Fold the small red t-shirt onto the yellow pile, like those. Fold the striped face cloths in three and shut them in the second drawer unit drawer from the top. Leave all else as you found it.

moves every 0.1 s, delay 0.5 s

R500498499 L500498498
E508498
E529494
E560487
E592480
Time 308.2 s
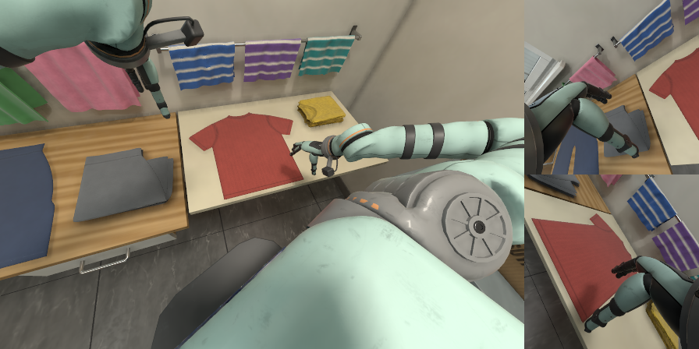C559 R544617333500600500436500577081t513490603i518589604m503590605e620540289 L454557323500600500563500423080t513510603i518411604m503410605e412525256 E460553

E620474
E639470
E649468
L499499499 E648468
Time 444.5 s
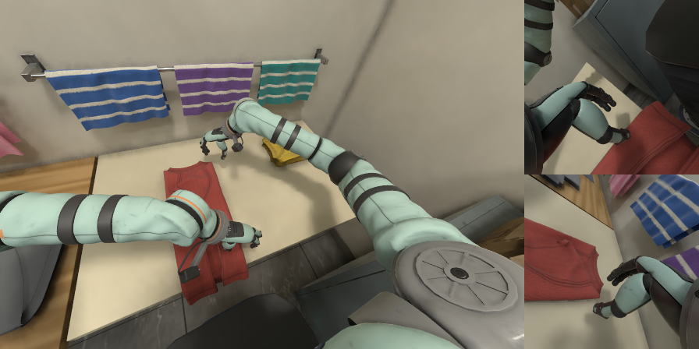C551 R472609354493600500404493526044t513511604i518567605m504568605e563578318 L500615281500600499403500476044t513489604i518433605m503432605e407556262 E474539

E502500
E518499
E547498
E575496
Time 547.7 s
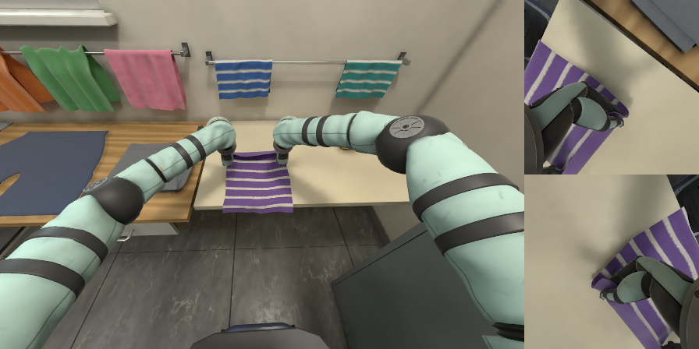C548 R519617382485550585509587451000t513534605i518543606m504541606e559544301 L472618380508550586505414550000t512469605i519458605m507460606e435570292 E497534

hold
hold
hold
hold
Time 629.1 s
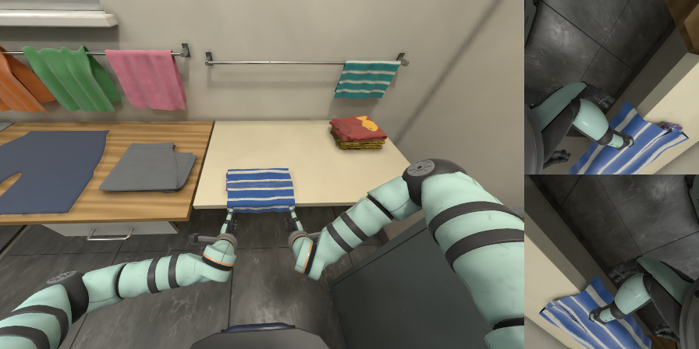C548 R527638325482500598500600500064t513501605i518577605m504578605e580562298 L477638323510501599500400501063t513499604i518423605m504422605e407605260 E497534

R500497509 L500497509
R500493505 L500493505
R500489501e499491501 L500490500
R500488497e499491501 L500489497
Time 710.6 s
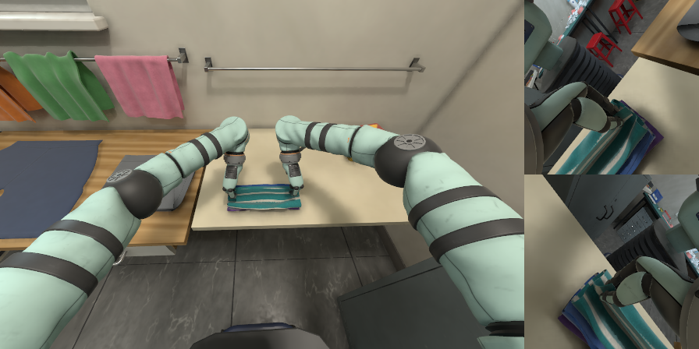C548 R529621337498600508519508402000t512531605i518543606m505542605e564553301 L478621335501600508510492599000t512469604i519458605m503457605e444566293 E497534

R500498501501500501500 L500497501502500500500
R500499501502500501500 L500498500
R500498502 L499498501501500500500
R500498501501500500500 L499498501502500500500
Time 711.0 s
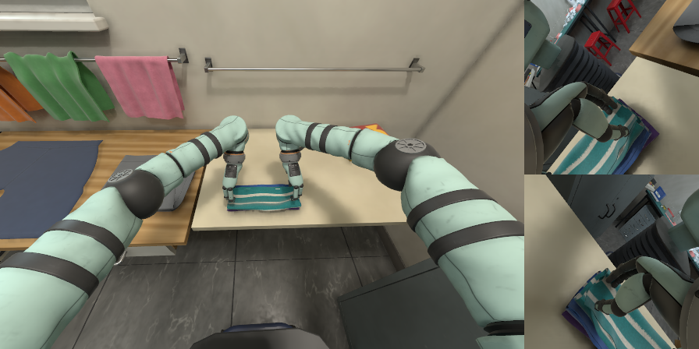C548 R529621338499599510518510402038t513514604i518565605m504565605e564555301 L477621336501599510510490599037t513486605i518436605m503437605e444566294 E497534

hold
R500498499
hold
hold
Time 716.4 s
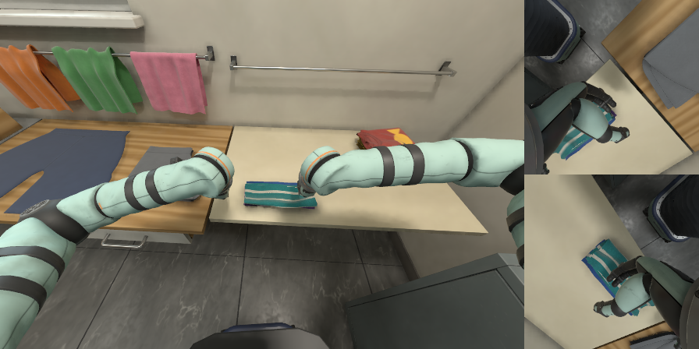C548 R533598335496537593502593463040t512513605i518566605m504565605e600543289 L473598333496538592498408538040t513487604i518434605m503434605e410575283 E497534

B474516578
B474516579
B474516578
B475516577
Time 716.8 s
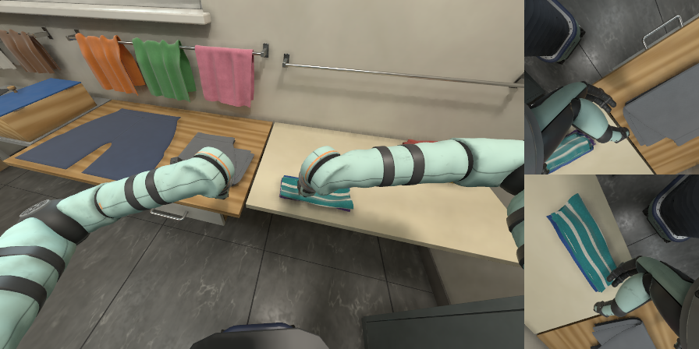C548 R533598335496537593502593463040t512513605i518566605m504565605e600543289 L473598333496538592498408538040t513487604i518434605m503434605e410575283 E497534

B476515574
B477514570
B479513564
B481512558
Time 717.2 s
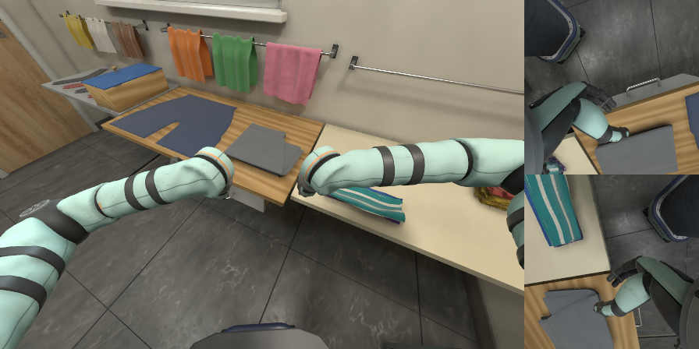C548 R533598335496537593502593463040t512513605i518566605m504565605e600543289 L474598333497538592498408538040t513487604i518434605m503434605e410575283 E497534

B483511551
B486509542
B490507533
B493505524
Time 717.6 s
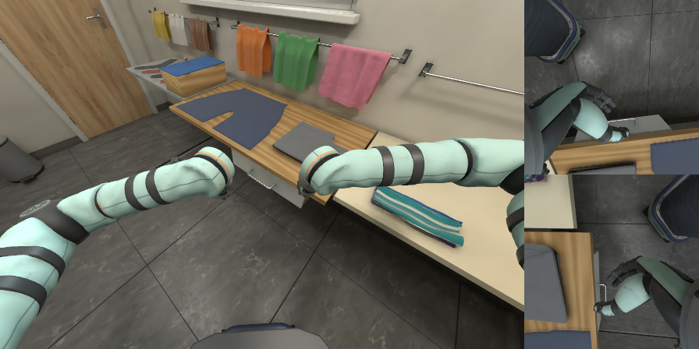C548 R533598335496537593502593463040t512513605i518566605m504565605e601543289 L474598333497538592498408538040t513487604i518434605m503434605e411575284 E497534

B495503514
B498501506
B500500504
B501501507
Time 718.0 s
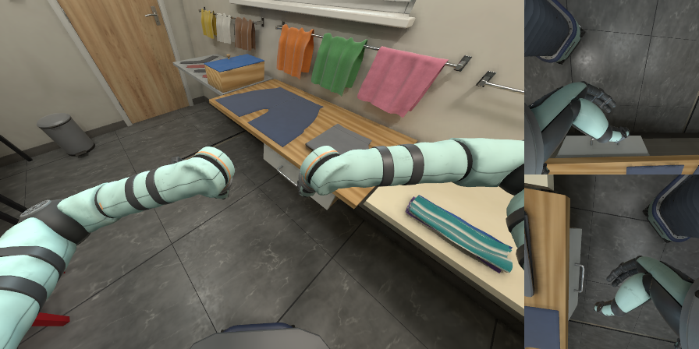C548 R534598336496537593502593463040t512513605i518566605m504565605e601543290 L474598333497538592498408538040t513487604i518434605m503434605e411575284 E497534

B501501513
B501501519
B501502524
B501502529
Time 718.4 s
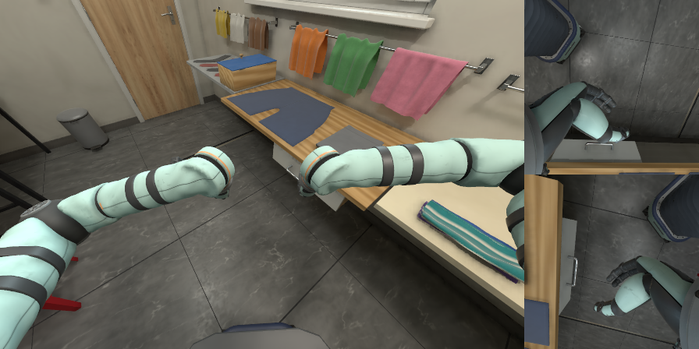C548 R533598336496537593502593463040t512513605i518566605m504565605e600543290 L473598333496538592498408538040t513487604i518434605m503434605e410575284 E497534

B501502534
B502503539
B502503544
B502503548
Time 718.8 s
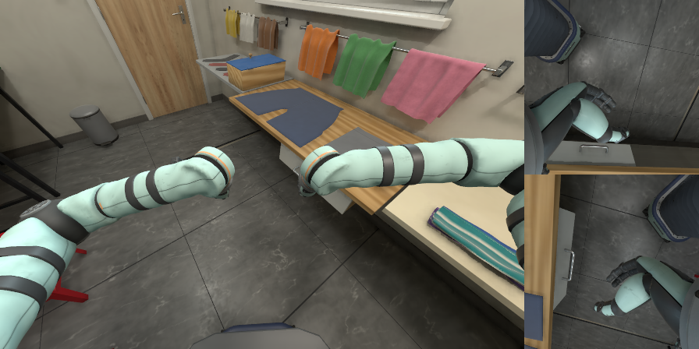C548 R533598335496537593502593463040t512513605i518566605m504565605e600543289 L473598333496538592498408538040t513487604i518434605m503434605e410575284 E497534

B502504553
B502504557
B502504560
B503505564
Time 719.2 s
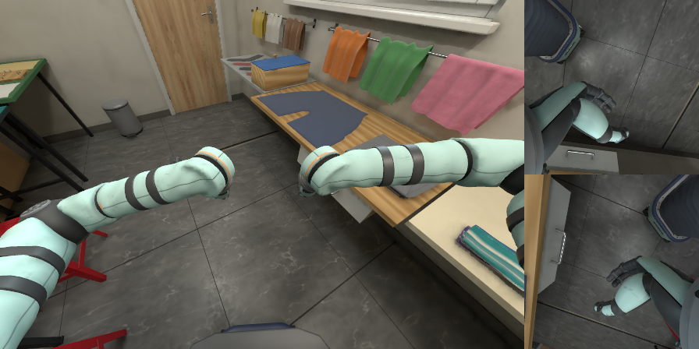C548 R533598335496537593502593463040t512513605i518566605m504565605e602543288 L473598333496538592498408538040t513487604i518434605m503434605e411575285 E497534

B503505568
B503505571
B503505573
B503505576
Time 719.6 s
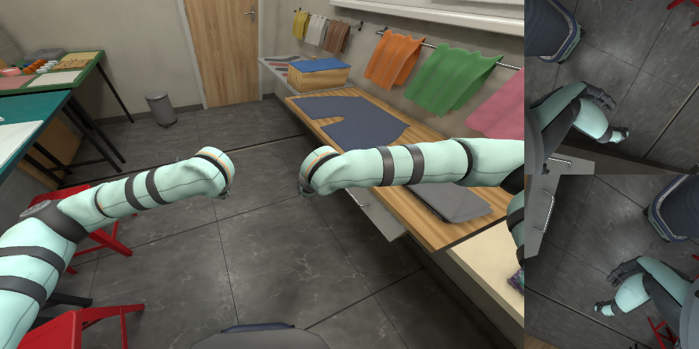C548 R533598335496537593502593463040t512513605i518566605m504565605e600543289 L473598333496538592498408538040t513487604i518434605m503434605e410575284 E497534

B503506578
B503506580
B503506582
B503506583
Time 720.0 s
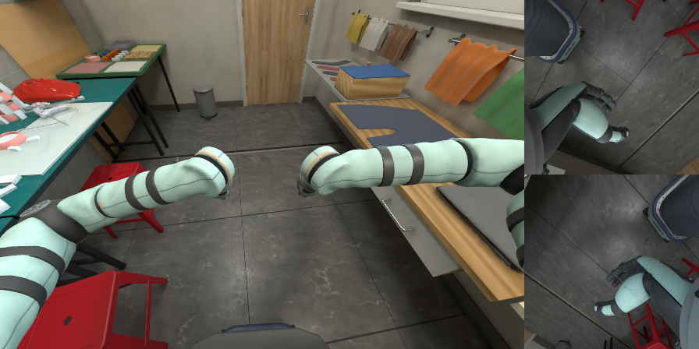C548 R533598335496537593502593463040t512513605i518566605m504565605e600543289 L473598333496538592498408538040t513487604i518434605m503434605e410575283 E497534

B503506583
B503506584
B503506585
B503506584
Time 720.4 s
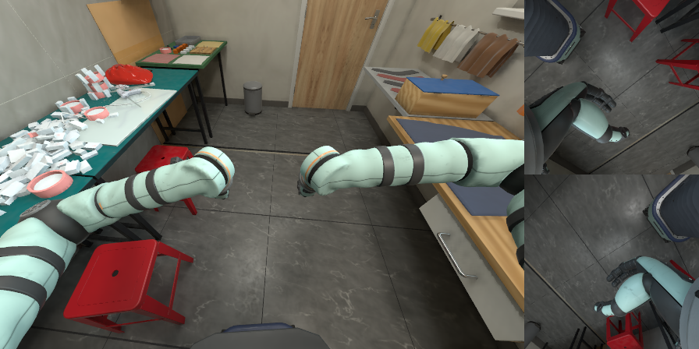C548 R533598335496537593502593463040t512513605i518566605m504565605e600543289 L473598333496538592498408538040t513487604i518434605m503434605e410575283 E497534

B503506584
B503506583
B503506582
B503506580
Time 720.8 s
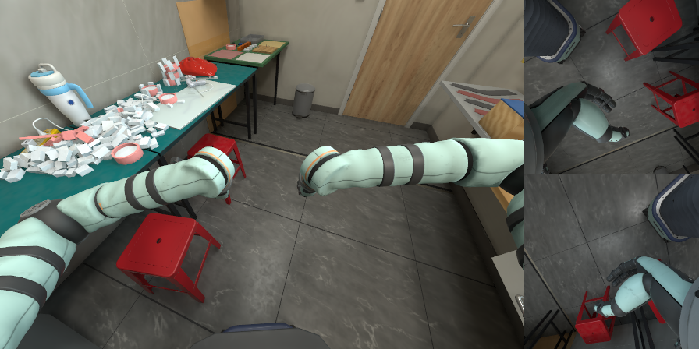C548 R533598335496537593502593463040t512513605i518566605m504565605e600543289 L473598333496538592498408538040t513487604i518434605m503434605e410575283 E497534

B503506579
B503505577
B503505575
B503505572
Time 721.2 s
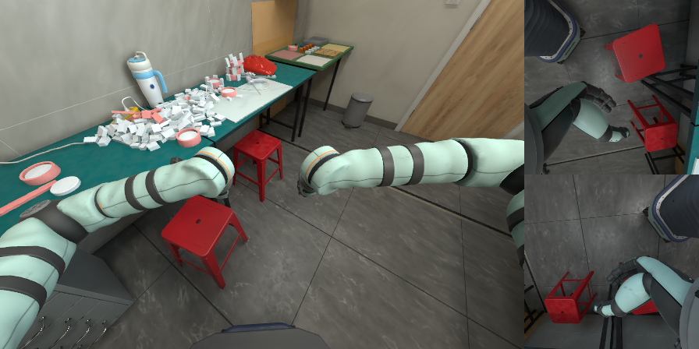C548 R533598335496537593502593463040t512513605i518566605m504565605e600543289 L473598333496538592498408538040t513487604i518434605m503434605e410575283 E497534

B503505569
B502505565
B502505562
B502504559
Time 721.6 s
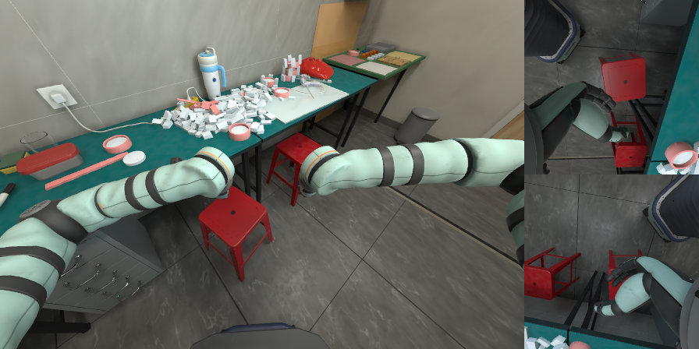C548 R533598335496537593502593463040t512513605i518566605m504565605e600543289 L473598333496538592498408538040t513487604i518434605m503434605e410575283 E497534

B502503554
B502503550
B502503546
B502503541
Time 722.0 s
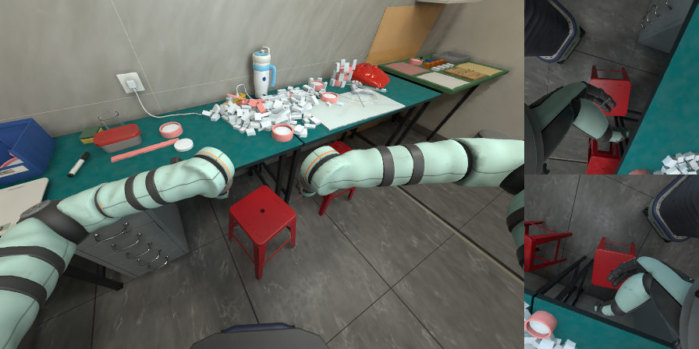C548 R533598335496537593502593463040t512513605i518566605m504565605e600543289 L473598333496538592498408538040t513487604i518434605m503434605e410575283 E497534

B502503537
B501503532
B501502527
B501501521
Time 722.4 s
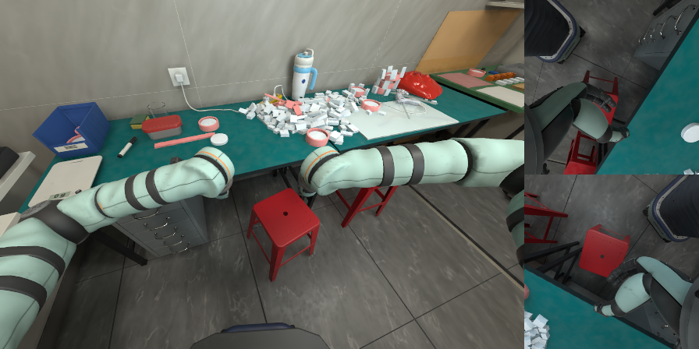C548 R533598335496537593502593463040t512513605i518566605m504565605e600543289 L473598333496538592498408538040t513487604i518434605m503434605e410575284 E497534

B501501516
B500501511
B500500506
hold
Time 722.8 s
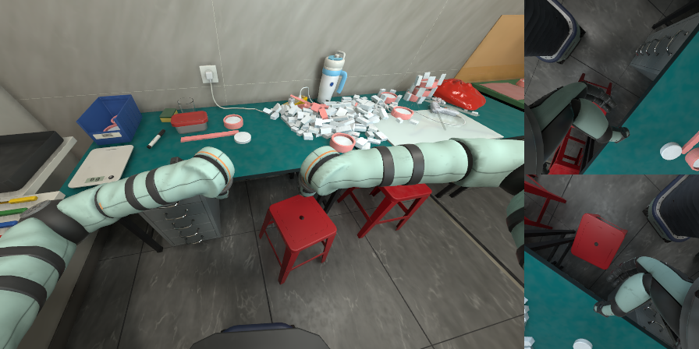C548 R533598335496537593502593463040t512513605i518566605m504565605e600543289 L474598333496538592498408538040t513487604i518434605m503434605e410575284 E497534

hold
hold
hold
hold
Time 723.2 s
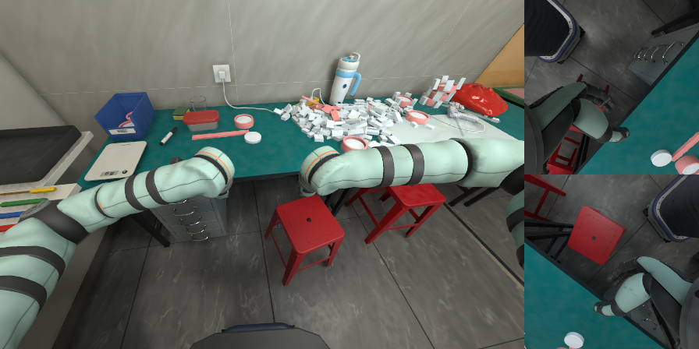C548 R533598335496537593502593463040t512513605i518566605m504565605e600543289 L474598333496538592498408538040t513487604i518434605m503434605e410575284 E497534

R500501499 L500501499e499499502
R500508499e500512503 L500508499e497497506
R500516500499500500500e500521506 L500516500499500500500e495500510
R500522501e501527508 L500522501e495505512
R500526500e501530509 L500526500e495510512
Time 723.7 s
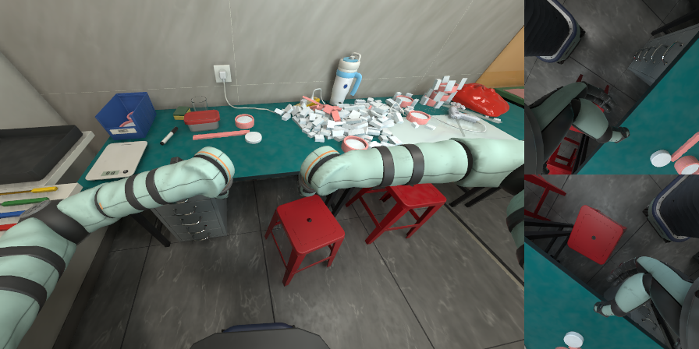C548 R533598335496537593502593463040t512513605i518566605m504565605e600543289 L473598333496538592498408538040t513487604i518434605m503434605e410575284 E497534

R499522499500500500500e501528509 L499522499e496512512
R499519499e501526509 L500519498e497513512
R500517499e501524509 L500517499e498512512
R500516499e501524509 L500516499499500500500e498513512
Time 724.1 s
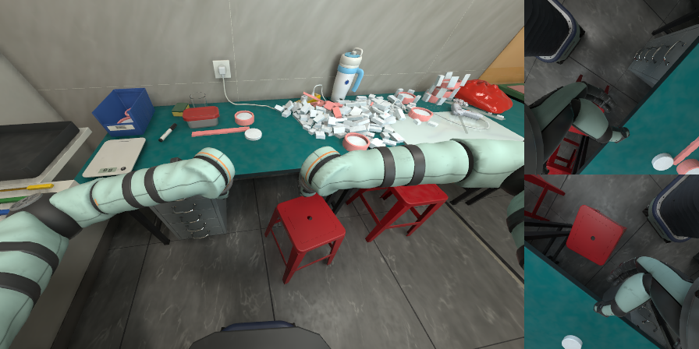C550 R534599333496538592502592462040t512513605i518566605m504565605e601546289 L474599330496539592498408539040t513487604i518434605m503434605e408570285 E497534

R500518499e501525510 L500517499e498514512
R500517499e501525510 L500517500e499513513
R500516499e501525510 L500516499e499512513
R500515499e501524510 L500515499501500500500e499511513
